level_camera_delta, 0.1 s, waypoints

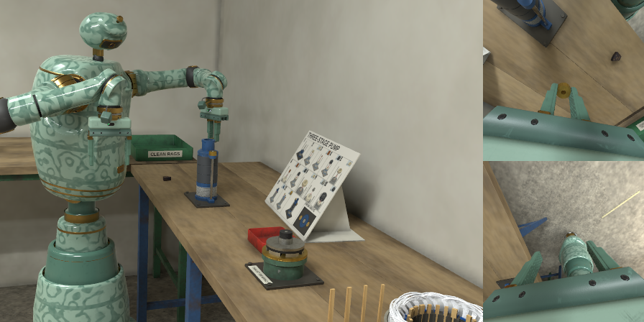R -351 345 1560, 0 100 -1, -94 0 -34, 86. L -89 367 2167, 1 100 1, -71 0 70, 24. Base. Camera 1412, 1 20 98, 100 -5 0

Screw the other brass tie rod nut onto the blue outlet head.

R499500500499500500500 L483470432499440501476 B500500500
